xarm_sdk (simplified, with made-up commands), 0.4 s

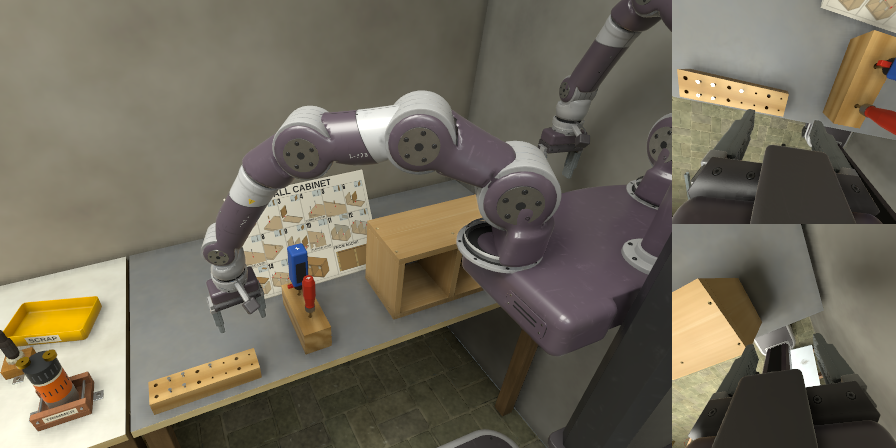R 381 -272 1123, -1 0 -100, -20 -98 0, 80. L 334 587 971, 11 -4 -99, 7 -100 4, 80. Base. Camera -336 615 1659, 77 -29 -57, -36 -93 -2
right.set_servo_cartesian([381.0, -271.9, 1122.7, -180.0, 0.4, -11.7])
right.set_gripper_position(725)
left.set_servo_cartesian([334.1, 587.1, 971.0, 177.4, -6.1, 4.2])
left.set_gripper_position(725)
base.move(0.0, 0.0, 0.0)

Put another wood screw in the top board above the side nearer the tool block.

right.set_servo_cartesian([380.5, -271.8, 1122.5, -180.0, 0.4, -11.7])
left.set_servo_cartesian([302.3, 647.0, 909.1, 179.9, -8.6, 5.6])
base.move(0.1, 0.0, 0.0)
